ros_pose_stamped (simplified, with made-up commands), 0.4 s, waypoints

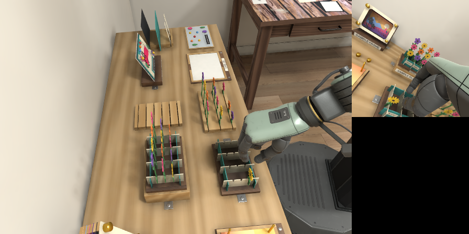R 443 352 125, 12 3 -99, 99 10 13, 2, tips 19 41 148, 21 72 150, 8 51 84, -13 48 76. Base. Camera 532 702 658, 18 -63 -75, -98 -21 -6
pose: {position: {x: 0.4425, y: 0.3521, z: 0.1246}, orientation: {x: 0.670, y: 0.740, z: 0.053, w: 0.036}}
gripper: {position: 0.0018}
thumb: {thumb_x: 0.0194, thumb_y: 0.0405, thumb_z: 0.1482}
index: {index_x: 0.0213, index_y: 0.0717, index_z: 0.1500}
middle: {middle_x: 0.0083, middle_y: 0.0512, middle_z: 0.0837}
ring: {ring_x: -0.0134, ring_y: 0.0481, ring_z: 0.0759}
base: {forward: 0.0000, left: 0.0000, turn_left: 0.000}

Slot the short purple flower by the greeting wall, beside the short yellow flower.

pose: {position: {x: 0.4841, y: 0.1941, z: 0.1234}, orientation: {x: 0.675, y: 0.735, z: 0.048, w: 0.032}}
gripper: {position: 0.0023}
thumb: {thumb_x: 0.0195, thumb_y: 0.0402, thumb_z: 0.1482}
index: {index_x: 0.0212, index_y: 0.0717, index_z: 0.1500}
middle: {middle_x: 0.0080, middle_y: 0.0527, middle_z: 0.0895}
ring: {ring_x: -0.0134, ring_y: 0.0484, ring_z: 0.0796}
base: {forward: -0.0001, left: 0.0000, turn_left: 0.000}
